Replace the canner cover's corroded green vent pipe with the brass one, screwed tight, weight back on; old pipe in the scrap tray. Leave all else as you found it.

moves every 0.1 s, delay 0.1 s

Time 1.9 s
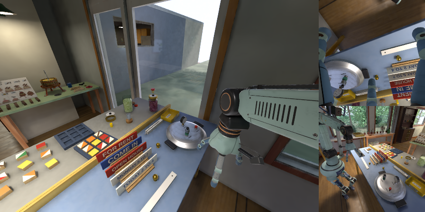C529 R553595317500600500400500499142t500418647i571541647m429541647e551512233 E499529

hold
E507510
E523535
E542566
E555587
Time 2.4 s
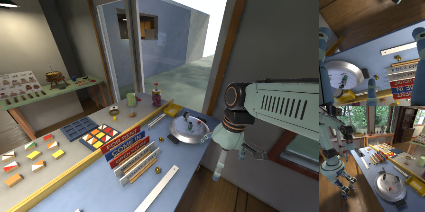C533 R557593315500600500400500504142t500418647i571541647m429541647e551510231 E502533

E555587
E541564
hold
hold
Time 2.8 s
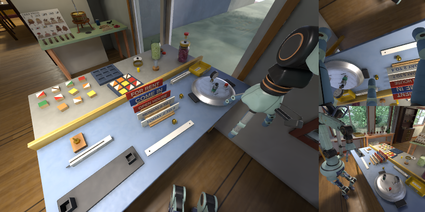C552 R574586306500600500403500525142t500418647i571541647m429541647e551503224 E514552

hold
hold
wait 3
B502498503
B507495509
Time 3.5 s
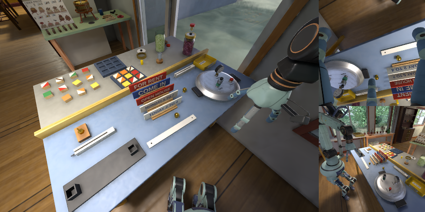C554 R576586305500600500404500527142t500418647i571541647m429541647e551502224 E515554

B513490517
B520485525
B526481534
B532478541
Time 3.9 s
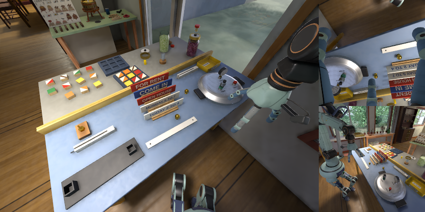C554 R576585305500600500404500527142t500418647i571541647m429541647e550502223 E515554

B537474547
B541471552
B545469557
B548468560
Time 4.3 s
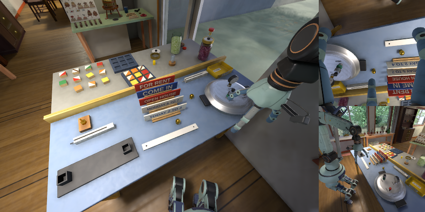C554 R576586305500600500404500527142t500418647i571541647m429541647e548502222 E515554

B550466563
B550466563
B550466563
B550466563
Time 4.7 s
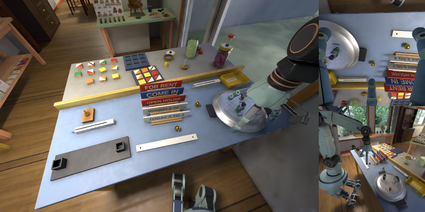C554 R576586305500600500404500527142t500418647i571541647m429541647e548502222 E515554

B549467562
B547468559
B542471554
B538473549
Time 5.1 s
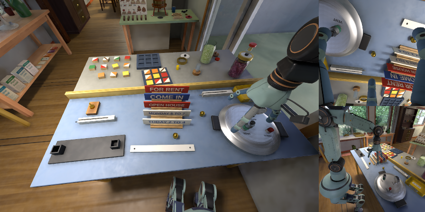C554 R576586305500600500404500527142t500418647i571541647m429541647e548502222 E515554

B534477543
B528480536
B522484529
B516488521
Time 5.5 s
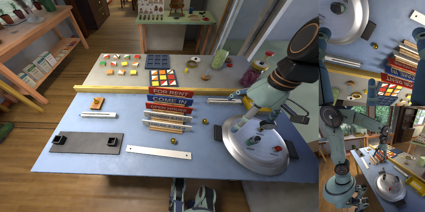C554 R576586305500600500404500527142t500418647i571541647m429541647e549502223 E515554

B510493513
hold
hold
hold
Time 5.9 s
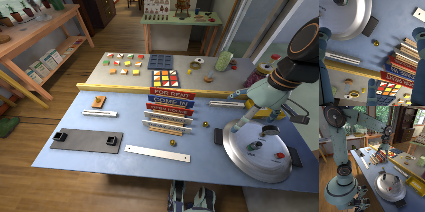C554 R576586305500600500404500527142t500418647i571541647m429541647e551502224 E515554

hold
hold
hold
R500500499500502500500t500501500i499500500m501500500
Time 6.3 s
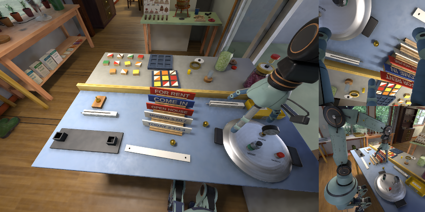C554 R576586305500600500404500527142t500418647i571541647m429541647e551502224 E515554

R504503498500510500500t500512500i490494500m510494500
R508507496500519500500
R513511493500531500500t500510499i491495499m509495499
R517514491500540500500t500507499i491495499m509495499
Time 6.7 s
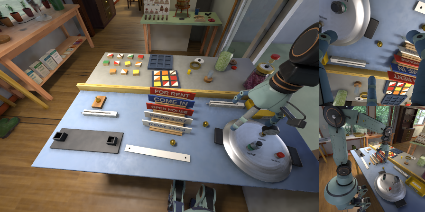C554 R578588303500600500411500545125t500429647i561535647m439535647e551502224 E515554

R519515490500545500500t500506500i490495500m510495500
R519516489500547500500t500506500i490494500m510494500
R519516489500548500500t500506500i489494500m511494500
R519516489500547500500t500507500i490494500m510494500
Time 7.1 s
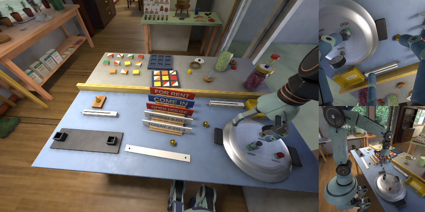C554 R586594299500600500460500591104t500437647i550529647m450529647e550502225 E515554

R519516490500547500500t500508500i490494500m510494500
R519516489499547500500t500508500i490494500m510494500
R519515490499548499500t500509500i490494500m510494500
R519516489500547499500t500509500i490494500m510494500
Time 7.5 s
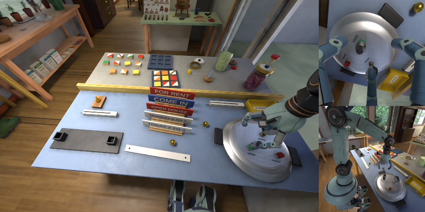C554 R595601294499600500529500596079t500446646i538522647m462522647e551503228 E515554

R518516490500545499500t500511500i490494500m510494500
R517513491500541500500t500512500i496497500m504497500
R513510493500532500500t500512500i496497500m504498500
R509507495500522500500i499500500m501500500
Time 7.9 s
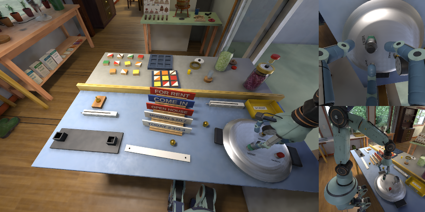C554 R602607290500600500580500559055t500460647i529517647m471517647e552503231 E515554

R504504497500511499500t500511497i483490494m517490494
R501501499500504499500t500504500i499500500m501499500
Rt500514496i484491493m516490493
Rt500499501i507504502m493504502
